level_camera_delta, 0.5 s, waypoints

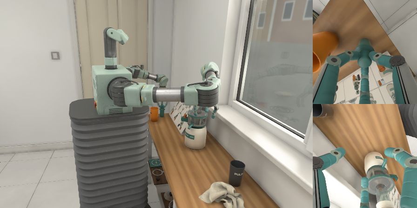R 279 429 1108, -1 100 0, -64 0 77, 89, tips 0 -53 147, 46 27 147, -45 26 146. L 63 634 1807, 0 100 0, 0 0 100, 23, tips 0 18 146, 16 -10 146, -19 -11 147. Base. Camera 740, 1 32 95, 100 -2 0

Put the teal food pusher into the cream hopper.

R535536448501500491532t500484500i514508500m486508500 L507434482500500500485t500490496i488507495m513508494 B500500500
